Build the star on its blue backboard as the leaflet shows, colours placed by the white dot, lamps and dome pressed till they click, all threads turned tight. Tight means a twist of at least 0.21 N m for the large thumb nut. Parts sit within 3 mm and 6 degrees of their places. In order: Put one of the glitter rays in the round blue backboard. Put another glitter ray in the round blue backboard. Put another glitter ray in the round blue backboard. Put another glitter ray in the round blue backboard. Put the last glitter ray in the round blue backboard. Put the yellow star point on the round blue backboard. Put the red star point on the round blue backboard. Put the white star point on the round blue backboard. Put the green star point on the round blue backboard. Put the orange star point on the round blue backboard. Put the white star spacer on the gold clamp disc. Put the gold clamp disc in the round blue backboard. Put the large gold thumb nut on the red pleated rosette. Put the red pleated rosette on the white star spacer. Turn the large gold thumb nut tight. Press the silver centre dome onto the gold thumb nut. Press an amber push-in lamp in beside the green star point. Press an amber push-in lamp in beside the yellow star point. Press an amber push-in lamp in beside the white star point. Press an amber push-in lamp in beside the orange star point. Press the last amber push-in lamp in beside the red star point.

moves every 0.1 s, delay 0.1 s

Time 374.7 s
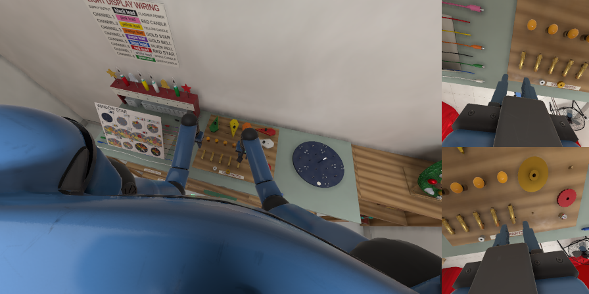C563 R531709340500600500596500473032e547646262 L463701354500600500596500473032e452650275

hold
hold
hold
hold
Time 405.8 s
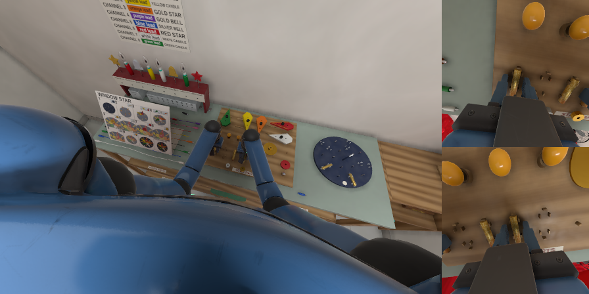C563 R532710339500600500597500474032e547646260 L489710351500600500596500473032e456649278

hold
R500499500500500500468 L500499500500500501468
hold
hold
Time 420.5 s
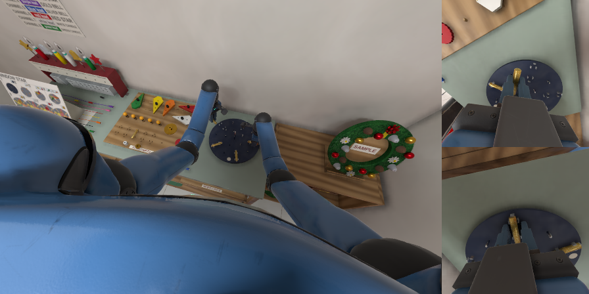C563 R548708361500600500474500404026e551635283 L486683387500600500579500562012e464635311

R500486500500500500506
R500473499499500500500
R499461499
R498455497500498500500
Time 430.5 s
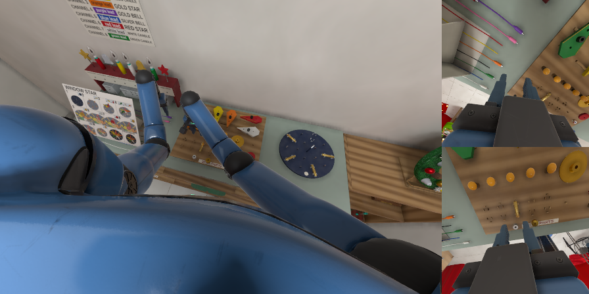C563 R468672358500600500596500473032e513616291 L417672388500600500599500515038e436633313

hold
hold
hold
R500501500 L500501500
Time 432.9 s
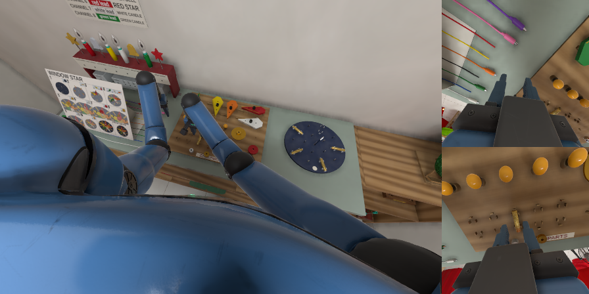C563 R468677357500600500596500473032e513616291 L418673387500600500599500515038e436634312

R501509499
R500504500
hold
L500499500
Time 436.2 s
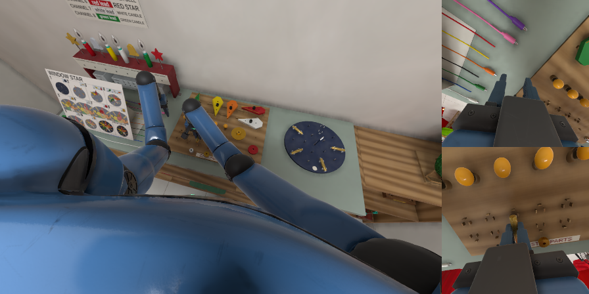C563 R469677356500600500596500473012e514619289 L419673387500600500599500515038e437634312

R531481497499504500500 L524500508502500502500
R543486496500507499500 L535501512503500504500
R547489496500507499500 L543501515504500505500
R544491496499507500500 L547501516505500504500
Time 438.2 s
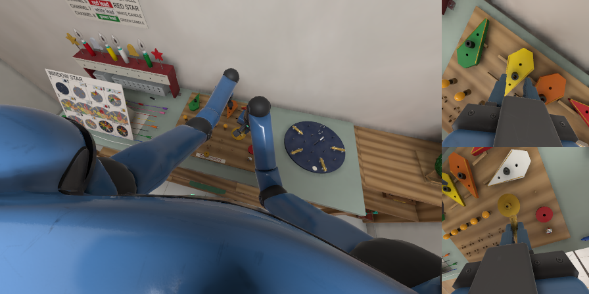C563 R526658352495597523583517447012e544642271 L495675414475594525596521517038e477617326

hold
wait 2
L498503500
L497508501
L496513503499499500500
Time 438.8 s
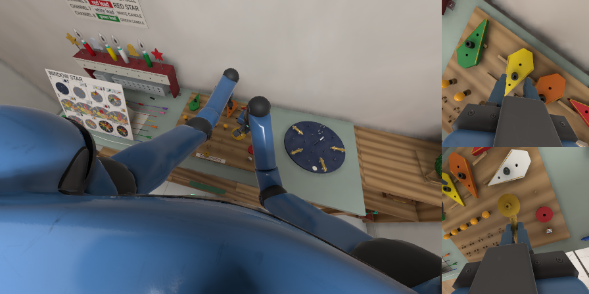C563 R526658352495597523583517447012e544642271 L494675414475594525596521517038e477617326

L496515504
L497512503
L498508502
L499503501
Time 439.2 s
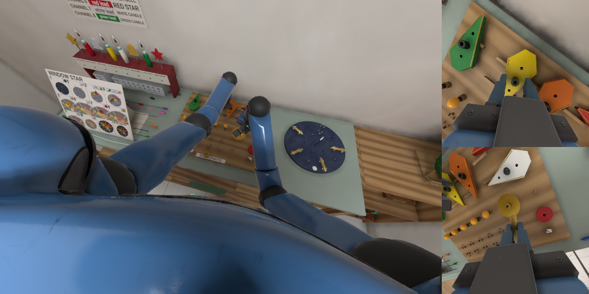C563 R526658352495597523583517447012e544642271 L493681415475594524596521518038e477614328

hold
hold
L500500500500500500462
hold
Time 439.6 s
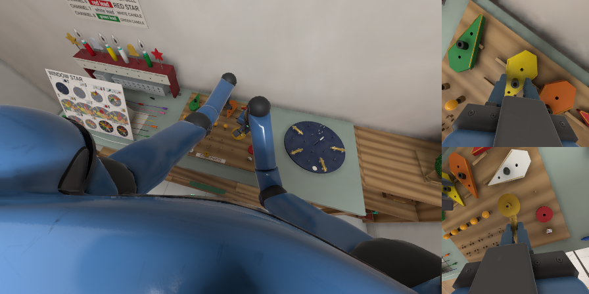C563 R526658352495597523583517447012e544642271 L493682416475594524596521518038e477614329

hold
hold
hold
hold
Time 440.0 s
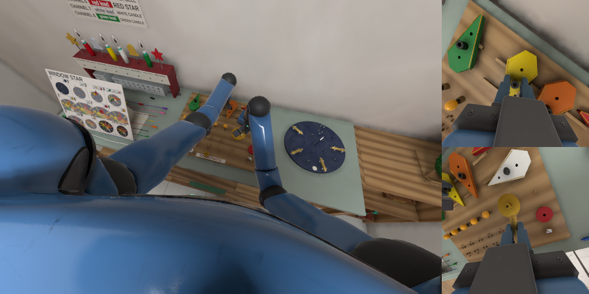C563 R526658352495597523583517447012e544642271 L493682416475594524596521518017e477614329

hold
hold
R502500499 L500493500
R504500498 L500485500
R507499498 L500476499
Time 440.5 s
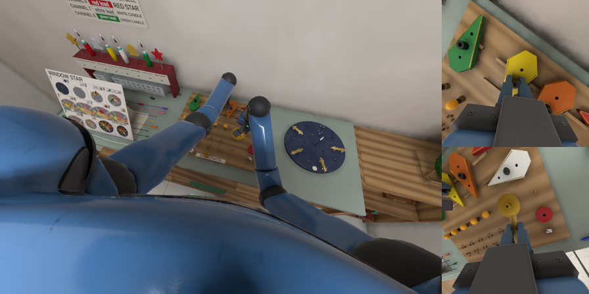C563 R527658352495597523583517447012e544642271 L493680416475594524596521518016e477614328

R509499497501500499500 L500469498
R509500497 L501469490498502500500
R507500497 L501474479496505499500
L502480465494507497500
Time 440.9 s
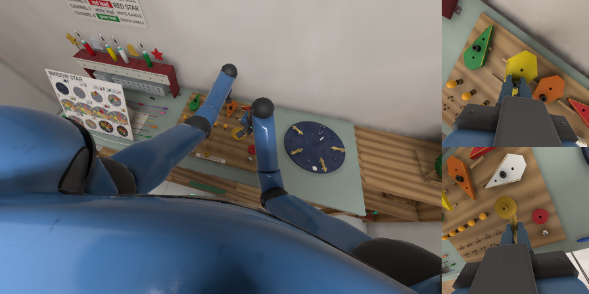C563 R530658351496597524583517447012e545643270 L493669414476594523596521516016e476617326

R501499499 L503485454492509496500
R500499500501500500500 L502490453491510496500
L502492459493509496500
L502494472497506497500
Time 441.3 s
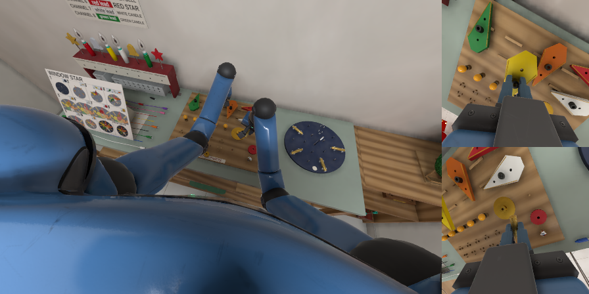C563 R531658351496597525583517447012e546643269 L494662396484597517599516502016e473628316

L502494481500504497500
L502489481505505494500
L503484476510508491500
L504481470511509490500
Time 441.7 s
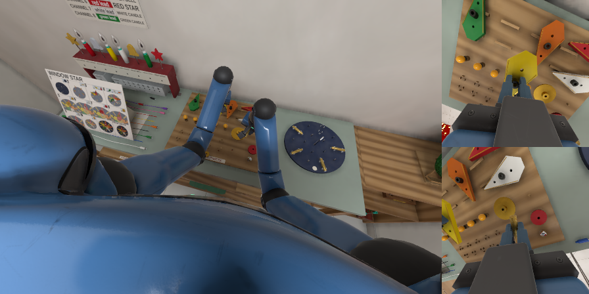C563 R531658351495597525583518447012e546643269 L495658385492598519599509493016e470635308

L504480465511509490500
L504481464510510491500
L505483466508510492500
L504488475505507494500
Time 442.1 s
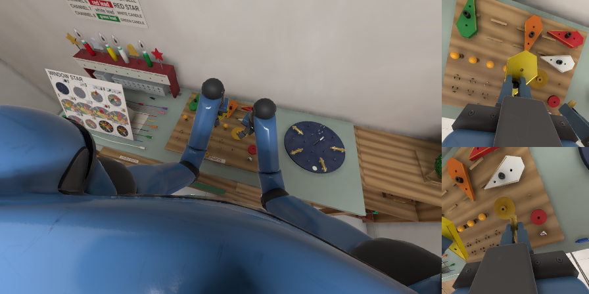C563 R531658351496597525583518447012e546643269 L496649371510593535598497479016e464644293

L502493485503504497500
L501497493501502499500
hold
hold
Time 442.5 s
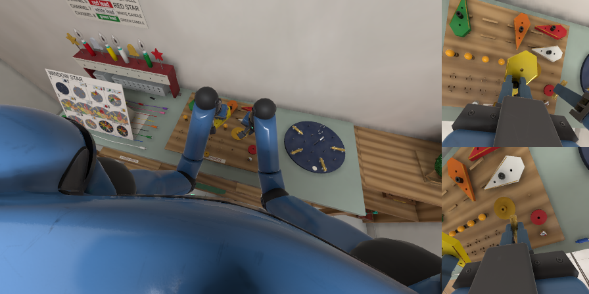C563 R531658351496597525583518447012e546643269 L497646363518590539596493472016e461647287

B500499500
B501492500
B504479500
B506465500
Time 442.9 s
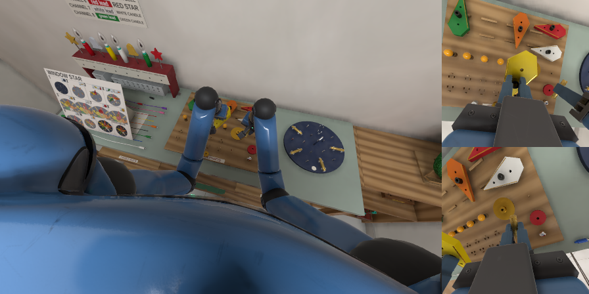C563 R532658351496597525583517447012e546643269 L498646363519590539596492472016e462647287

B507453500
L506499499 B509446500
B510443500
B509445501
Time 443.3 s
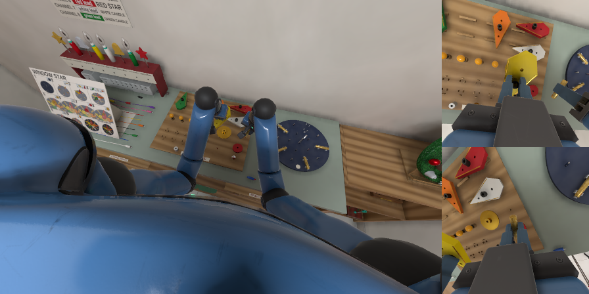C563 R531658351495597525583518447012e542643270 L497646363518590539596493472016e457647287

B507452501
B506462500
B504475500
B502489500
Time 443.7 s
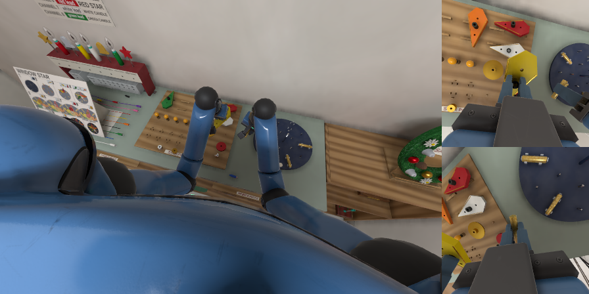C563 R531658351495597525583518447012e543643269 L497646363518590539596493472016e459647287

hold
hold
hold
hold
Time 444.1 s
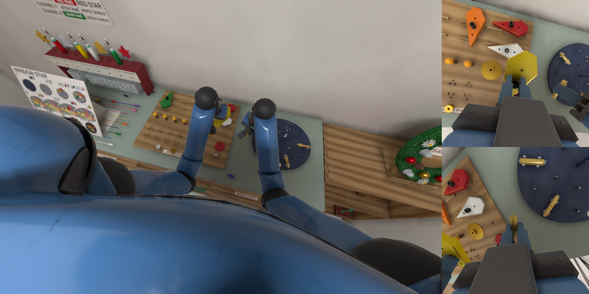C563 R532658351496597525583517447012e547643269 L498646363518590539596493472016e462647287

hold
hold
R500500500
hold
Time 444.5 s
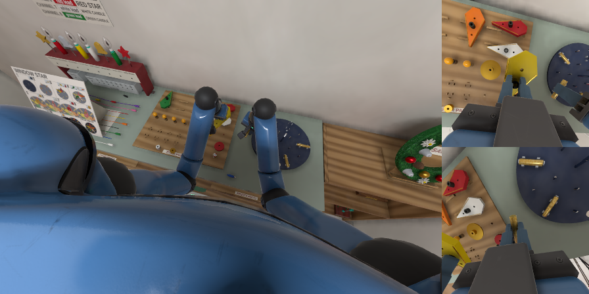C563 R531658351495597525583518447012e545643269 L497646363518590539596493472016e461647287

hold
R506500502 L504500500501502501500
R515500505499500500500 L510500500501505502500
R527500511498500500500 L516500500501510504500
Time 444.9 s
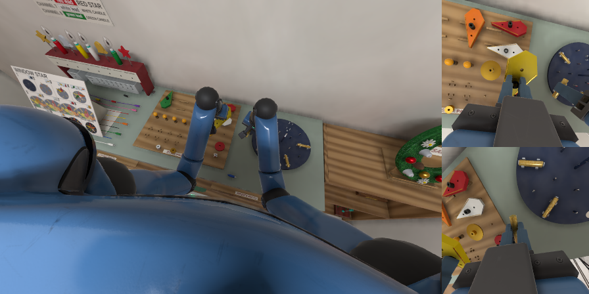C563 R533658352496597525583517447012e547643269 L499646363518590539595494469016e462647287

R537501516498500499500 L521500500501513506500
R544501518497500499500 L523501500501515507500
R548501519496500498500 L524502500501516506500
R549501519495500498500 L525501500501516506500
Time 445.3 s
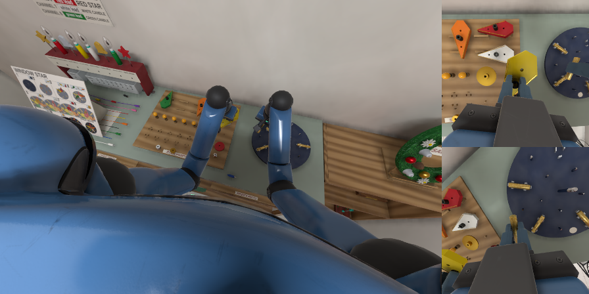C563 R553659360497598519583513446012e553639278 L509646363518591537585504448016e467645290

R546501518494500499500 L525501500500516506500
R539501515494500499500 L524502500500516506500
R533501513495500499500 L524502499500516506500
R535501514496500498500 L524502499499516506500
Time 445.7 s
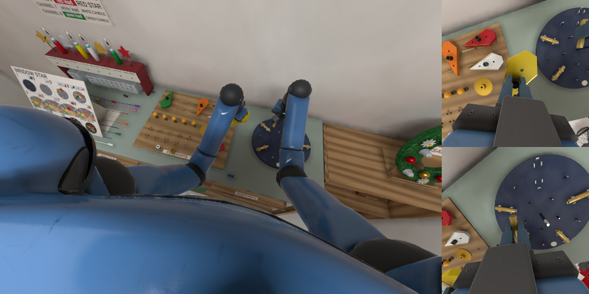C563 R569660366498599511583508446012e559633285 L518647363517593533571511431016e471643292

R540501516496500498500 L524502499499516505500
R545502517496500499500 L524502500499516505500
R546505518496500499500 L524503500499516505500
R538514515496500499500 L524503499498516505500
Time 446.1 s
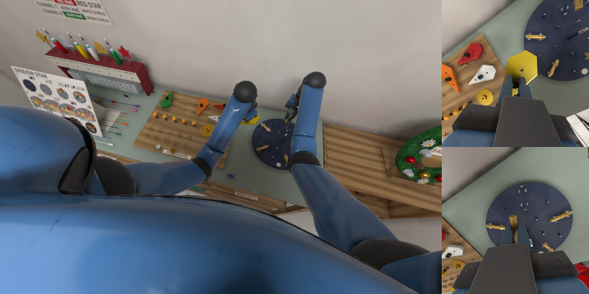C563 R587661373499600504584503445012e568624295 L529648363517595527551515415016e477639296

R527523511497500499500 L523503499498516505500
R514533506 L523503499497516505500
R504537502 L522504498496515505500
R499531500 L521504498496515506500
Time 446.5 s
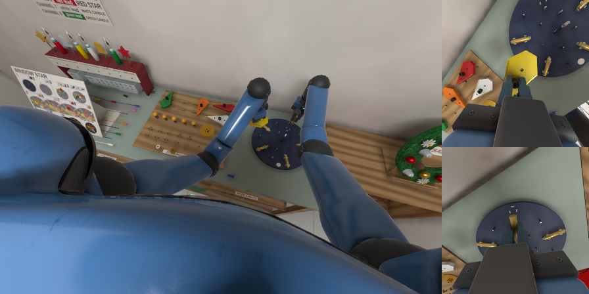C563 R598673377500600500584500445012e574615301 L540650363514597519527515405016e484635300

R498519500 L520504499496515505500
R499509500 L516503499496512504500
L511503499497508503500
L505501499
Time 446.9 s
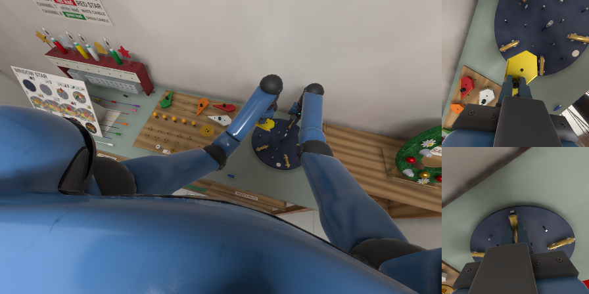C563 R597680377500600501584500445012e574615301 L548652362510599510507510401016e491629304

L501500499500501500500
hold
hold
hold
R499503500
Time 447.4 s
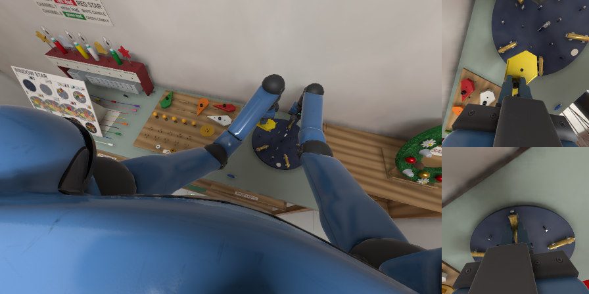C563 R597680377500600501584500445012e574615301 L549653362510599510505509401016e492628304

R498507499
R499508499
R499508500
R500507500
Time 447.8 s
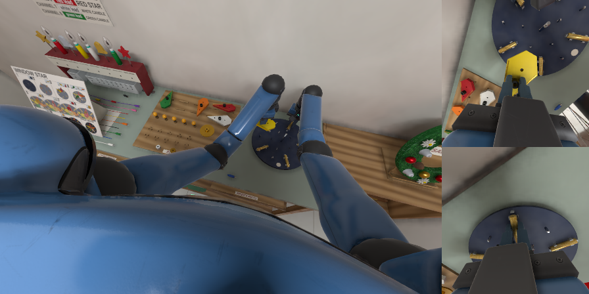C563 R597683377500600500584500445012e574615301 L548653362509599510505509401016e492627304

R500506500
R500504500
hold
hold
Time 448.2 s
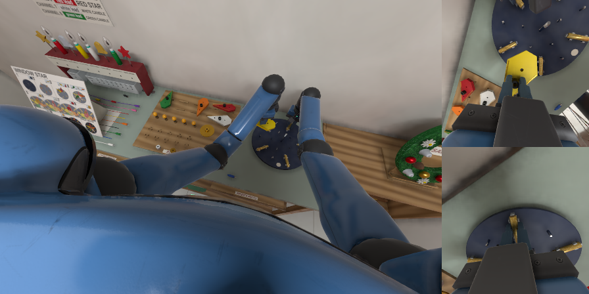C563 R597686377500600501584500445012e574614301 L548653362509599510505509401016e492628304

R500499500499500500514
hold
R500500500
hold
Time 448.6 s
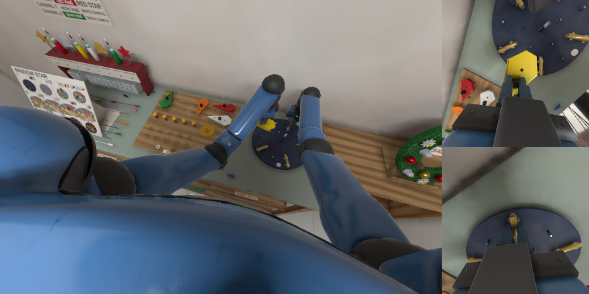C563 R597685377500600500584500445012e574613302 L548653362509599510505509401016e492628304

hold
hold
R500498499 L501499500
R500493500501500500500 L505500498499500500500
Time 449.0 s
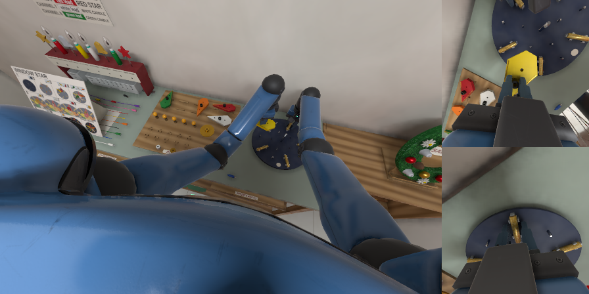C563 R597686377500600500584500445026e574613302 L548653362509599510505509401016e492628304

R500485500501500500512 L511503496497500499500
R500471500 L519508493496500498500
R501458500 L525514491495500497500
R503451499 L522523492496500497500
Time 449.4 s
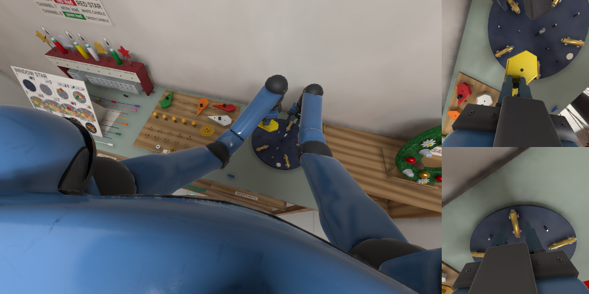C563 R597678377500600501584500445038e574616300 L553654360511599506505505400016e494626305

R507448498 L515531494497500498500
R512451497 L507536497
R515457496 L501534499
R512469497499500500500 L499525500
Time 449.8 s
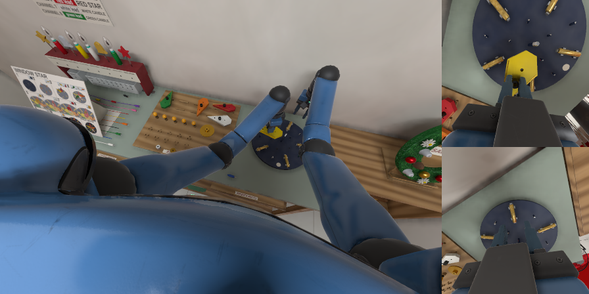C563 R600657377500600501584500445038e576614301 L561667358513599501505500400016e495625304

R508481498 L499516500
R504491499 L499507500
hold
hold
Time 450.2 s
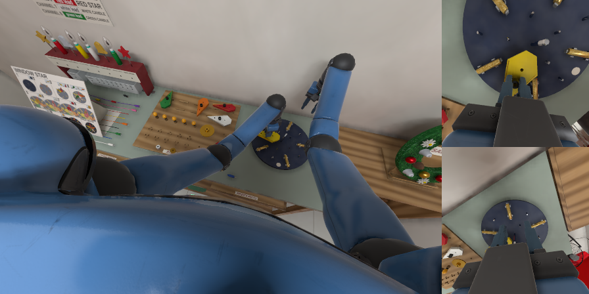C563 R604647376500600500584500445038e578610303 L560675358513599501505500400016e494627303

L500500500
hold
hold
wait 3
L501503500
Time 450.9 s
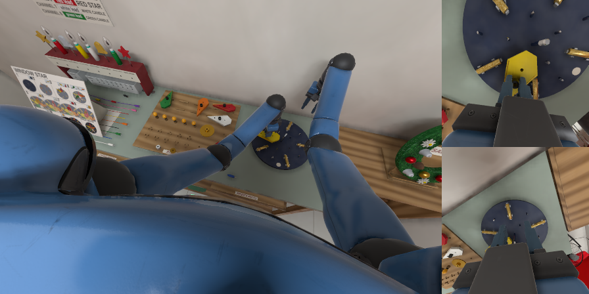C563 R604647376500600500584500445038e578610303 L560676358513599501505500400016e494627303

L502507500
L502509500
L500510500500501499500
L500511500
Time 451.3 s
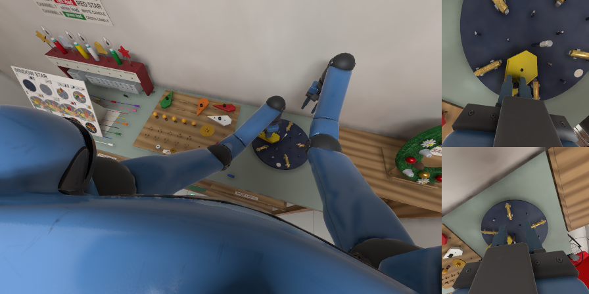C563 R604647376500600500584500445038e578610303 L561678358513599501505500400016e495626303

L499511500
L500506500
hold
hold
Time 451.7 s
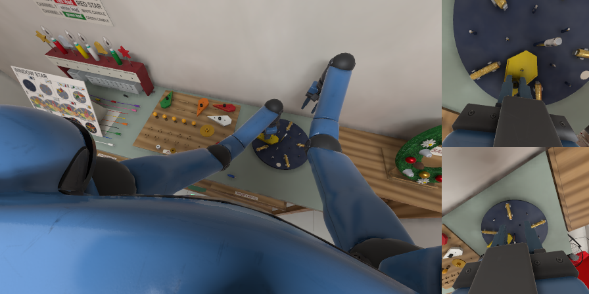C563 R604647376500600500584500445038e578610303 L561682358514599501504500400016e494627303

L500500499500500500511
hold
hold
R500499499
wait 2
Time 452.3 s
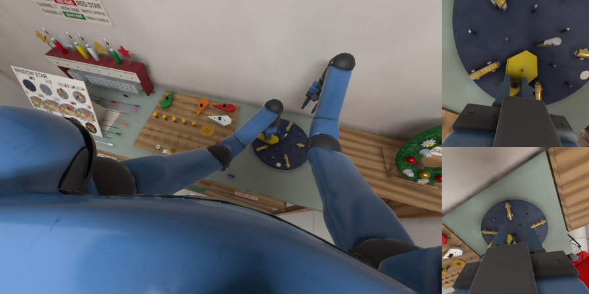C563 R604647376500600500584500445038e578610303 L561682358514599501504500400027e494627303

R500500500 L500496501
L500490501
L500479500500500500511
L500467500
